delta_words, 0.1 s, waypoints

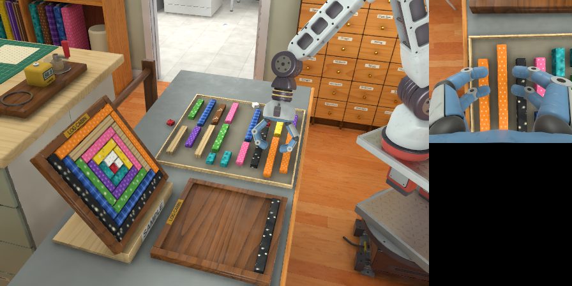R 186 704 966, -12 90 -41, -96 -1 26, 37, tips 18 -26 131, 18 26 130, -18 26 131, -18 -26 131. Base. Camera 758, 1 58 82, 100 -2 0

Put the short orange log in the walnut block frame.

R down 1 away 1 tipaway 0 open 1t500500500i500501501m500500500r500500500 B500500500
